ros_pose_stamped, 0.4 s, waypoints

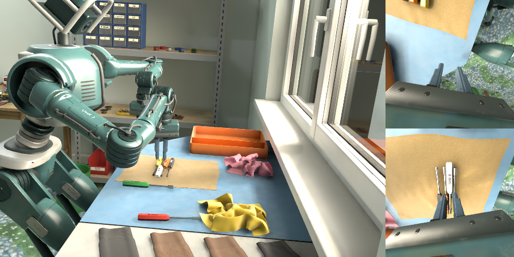R 370 -38 797, 1 6 -100, -98 -22 -2, 14. L 273 168 808, 1 0 -100, -100 0 -1, 31. Base. Camera 541 -1229 1242, -6 96 -28, 100 7 6
right_pose: {position: {x: 0.3699, y: -0.0385, z: 0.7966}, orientation: {x: -0.780, y: 0.625, z: 0.017, w: 0.027}}
right_gripper: {position: 0.0135}
left_pose: {position: {x: 0.2727, y: 0.1683, z: 0.8081}, orientation: {x: -0.707, y: 0.707, z: -0.005, w: 0.004}}
left_gripper: {position: 0.0305}
base: {forward: 0.0000, left: 0.0000, turn_left: 0.000}

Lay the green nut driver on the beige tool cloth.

right_pose: {position: {x: 0.3704, y: -0.0653, z: 0.7957}, orientation: {x: -0.859, y: 0.512, z: 0.010, w: 0.022}}
base: {forward: -0.0002, left: 0.0001, turn_left: 0.000}
